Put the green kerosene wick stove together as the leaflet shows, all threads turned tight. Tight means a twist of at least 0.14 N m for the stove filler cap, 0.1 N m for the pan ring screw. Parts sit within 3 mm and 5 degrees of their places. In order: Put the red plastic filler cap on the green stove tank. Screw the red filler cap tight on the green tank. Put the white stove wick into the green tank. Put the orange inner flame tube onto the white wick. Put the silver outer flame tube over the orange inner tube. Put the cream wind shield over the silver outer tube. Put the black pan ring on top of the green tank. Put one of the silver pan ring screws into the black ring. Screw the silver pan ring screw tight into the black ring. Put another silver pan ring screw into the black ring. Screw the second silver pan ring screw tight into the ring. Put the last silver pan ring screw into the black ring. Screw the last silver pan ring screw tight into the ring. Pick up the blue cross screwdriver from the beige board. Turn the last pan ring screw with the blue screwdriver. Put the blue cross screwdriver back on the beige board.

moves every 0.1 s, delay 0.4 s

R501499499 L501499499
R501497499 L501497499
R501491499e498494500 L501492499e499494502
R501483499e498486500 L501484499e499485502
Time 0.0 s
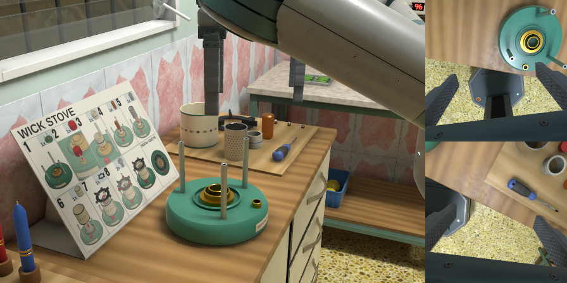C522 R560596562500600500509500600128e632547602 L503571464500600500508500600128e514512380

R501474499e499477500 L501474498e500476501
R502467498e496476501 L502467498e501471502
R502465498e496476501 L502465498e501470502
R501466499e496475501 L501466499e500471502
R500469499e497473501 L501469499e499472502
R501469499e498472501 L501469499e499471502
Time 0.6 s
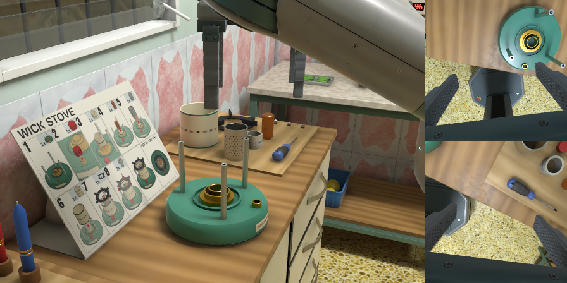C522 R560591562500600500509500600128e632541602 L503567464500600500508500600128e514506380

R501468499e498471500 L501468499e499470502
R501467499e498470500 L501467499e500469502
R501468499e498470500 L502468498e500470502
R501469499e498472500 L502470498e500472502
R501472498e499474500 L501473499e499474502
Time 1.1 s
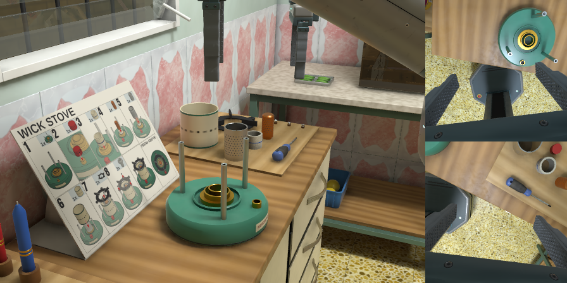C522 R560578562500600500509500600128e631531602 L503553464500600500508500600128e514495380

R501478498e501472500 L501478499e498476501
R502486498e502479500 L501485499
Re501488500
hold
R501497499
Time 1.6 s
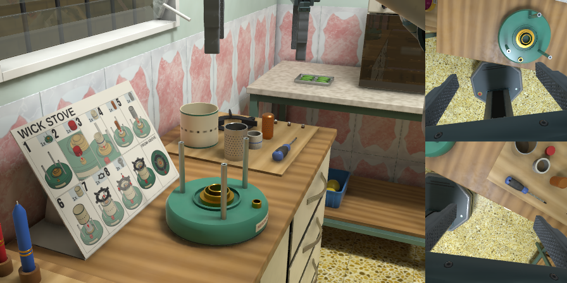C522 R560568562500600500509500600128e631519602 L504543464500600500508500600128e514483380

hold
R501498499
hold
L502499497
L503499491
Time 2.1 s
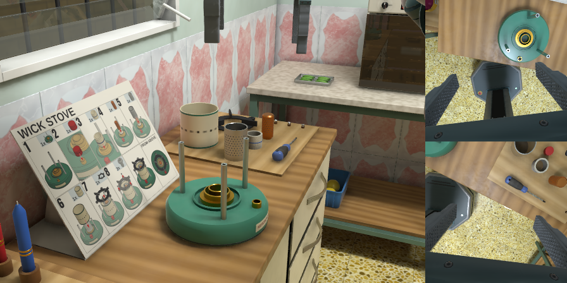C522 R560565561500600500509500600128e632516602 L503540464500600500508500600128e514481380

L504499481
L507499462
L510499442
L513499426
L515499417e513505422
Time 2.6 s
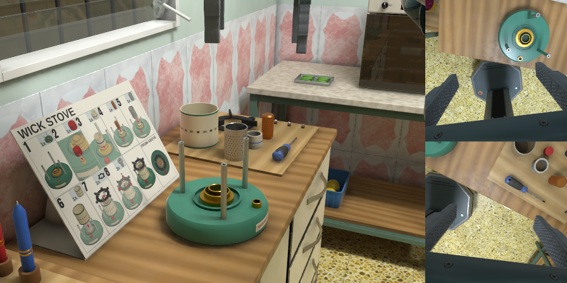C522 R560565562500600500509500600128e632516602 L504540463500600500509500600128e514481378

L516499413e518506420
L517499412e523508419
L517499412e527512420
L517499412e532515421
L516499412e536518423
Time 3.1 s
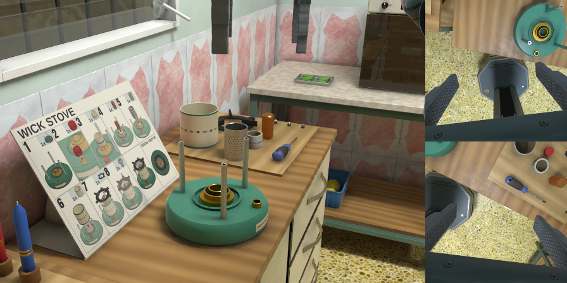C522 R560565561500600500508500600128e632516602 L507540437499600501508499600128e516482352

L516499412e540521425
L516499414e543523429
L516499417e545524435
L514499431e539522448
L511499448e530517463
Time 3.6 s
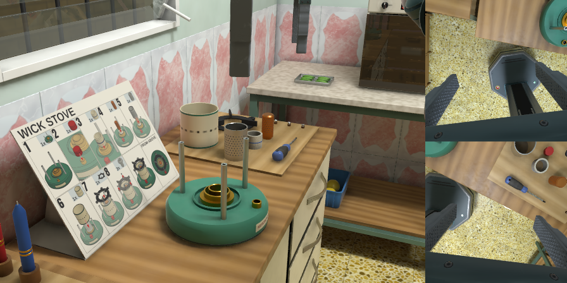C522 R560565561500600500509500600128e632516602 L512540404500600501508499600128e528488321

L507500468e518510479
hold
hold
hold
hold
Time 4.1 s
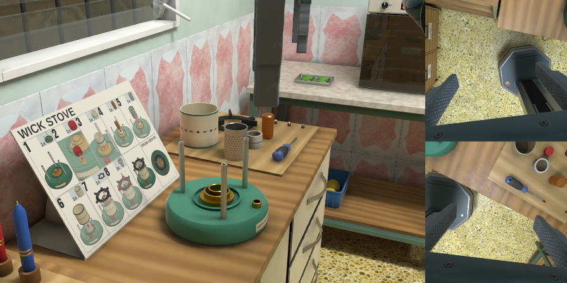C522 R560565561500600500509500600128e632516602 L516540379500600501508499600128e542495301

hold
hold
hold
L502499499
L502498498
hold
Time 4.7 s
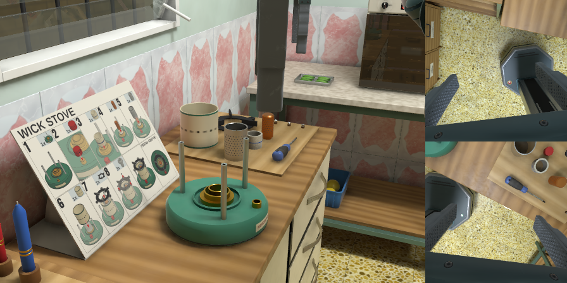C522 R560565561500600500509500600128e632516602 L517540378500600500508500600128e543496300

hold
hold
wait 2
R501499499
R500500497498502500500
R499501494497503500500
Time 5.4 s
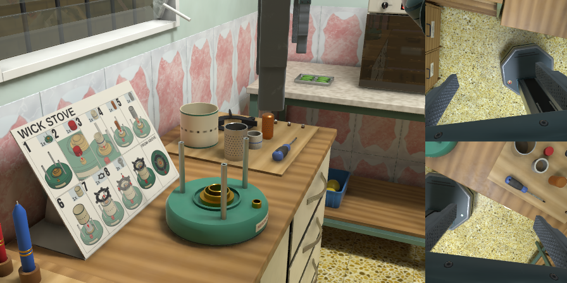C522 R560565561500600500509500600128e632516602 L517540377500600500508500600128e543496300

R498502491495505501500
R497503488493506501500
R495504485491508501500
R494504482489510500500
R492504479488512500500
R490504477486515500500
R489504474484517500500
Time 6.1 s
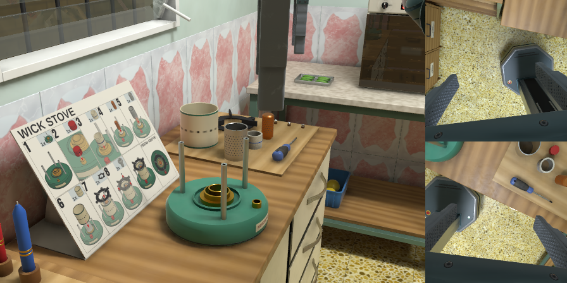C522 R558566558499600493515507599128e632515602 L517540377500600500508500600128e543496300

R487503473482519499500
R484501472480521499500e502503500
R481499471479524498500e502505501
R478497471477526497500e503505501
R474495472475529496500e502503500
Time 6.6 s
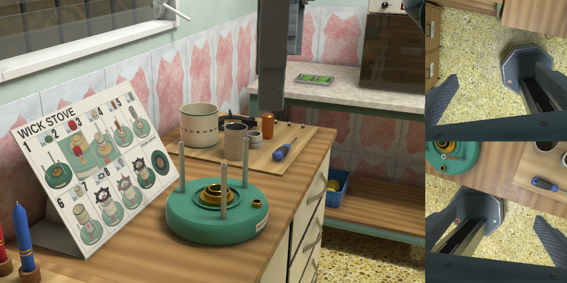C522 R554568550496597475533525591128e633515602 L517540377500600500508500600128e543496300

R471493475474531495500e504502500
R467491479473534494500e505503500
R463489484471537493500e503503499
R458488490470539491500e504503500
R454487496469541490500e504503500
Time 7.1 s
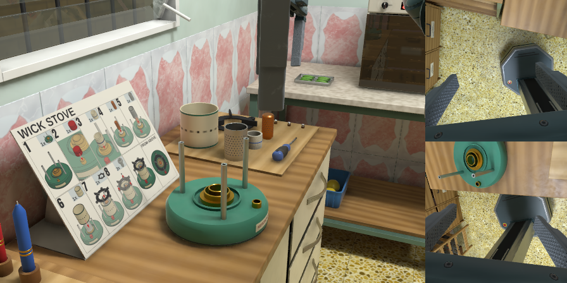C522 R545568539487586450562546563128e634517602 L517540377500600500508500600128e543496300

R451487504468542489500e503504500
R448488510467543489500e502504500
R447489517466543489500e503507501
R447491521465542489500e499507501
R447493524465542490500e498512502
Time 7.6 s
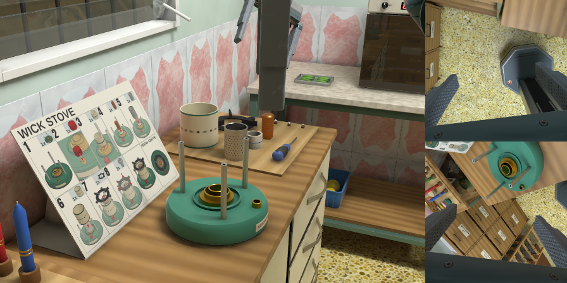C522 R527563536462562432587550497128e635518602 L517540377500600500508500600128e543496300

R449496524465540490500
R450498522466538491500
R453499517466535492500
R457501511467533493500
R460501505467531494500
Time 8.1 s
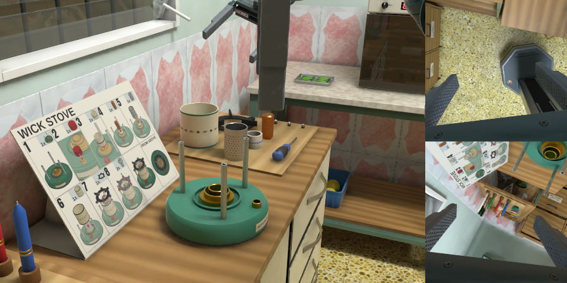C522 R506561545432538438572521434128e635521602 L517540377500600500508500600128e543495300

R464503499468529495500
R468503495468527495500
R473505492469525495500
R477506491469525495500
R481509491469524495500
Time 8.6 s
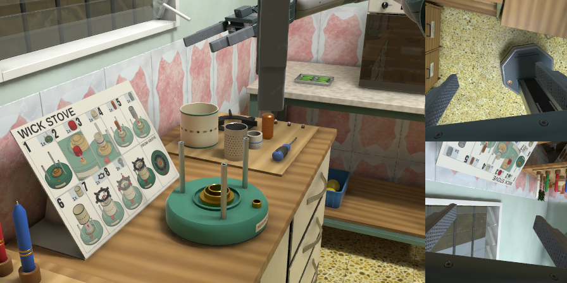C522 R491561549413523456541484410128e629527604 L517540377500600500508500600128e543495300

R486512492470524494500
R491516493470524494500
R496518495471524494500
R500521496472525493500e462520495
R505523498473525492500e464517495
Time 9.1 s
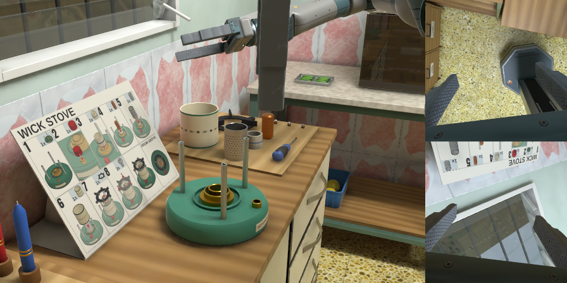C522 R481564546404515479510445417128e617535604 L517540377500600500508500600128e543495300

R509525501473526491500e462514493
R513529506473528490500e462512492
R517534515470532488500e464510492
R521539525467536486500e466503492
R524540534466539485500e473500494
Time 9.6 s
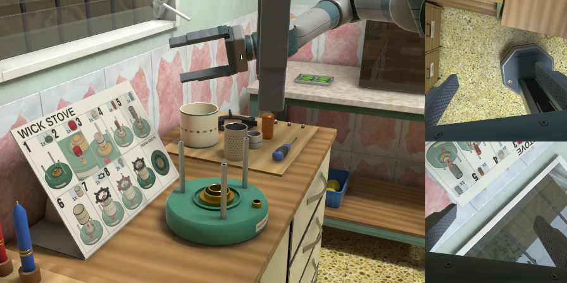C522 R481573545402521504480419445128e605542603 L517540377500600500508500600128e544496300

R525539539466539485500e480495495
R525534540468538486500e487492497
R525529538469537488500e492488499
R525523534470536489500e496488500
R525519529471536491500e498488501
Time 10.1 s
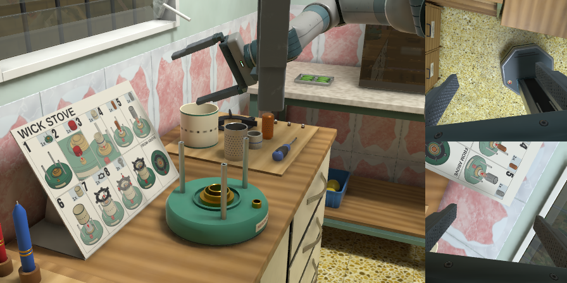C522 R488587554416544532453412499128e594543601 L517540377500600500508500600128e544496300

R526515525472535491500e499489500
R526512519474534492500e498487500
R527509514475533492500
R526506509476532493500
R526503505477532493500
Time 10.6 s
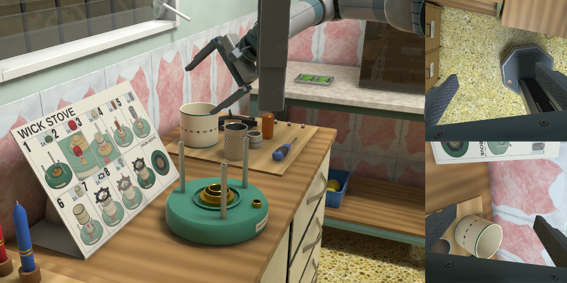C522 R497597567442570542455430555128e593539601 L517540377500600500508500600128e544496300

R525500501479531493500e500491500 Le499500501
R524497498480529494500e500490500
R523495496481528494500e501489501
R522494493482526494500
R521492492483525494500
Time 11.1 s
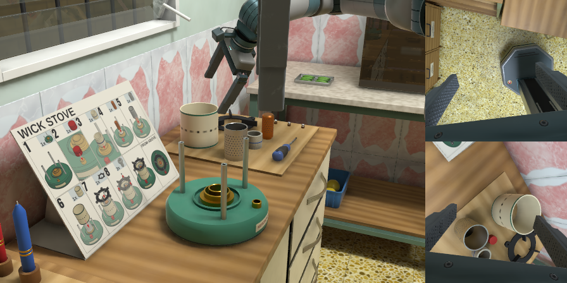C522 R507600571467587536482456588128e594535601 L517540377500600500508500600128e544496300

R519491490484523494500
R517490489486521494500
R516489489487519494500
R514489489488517494500e499493500 Le499500501
R513489489489516495500
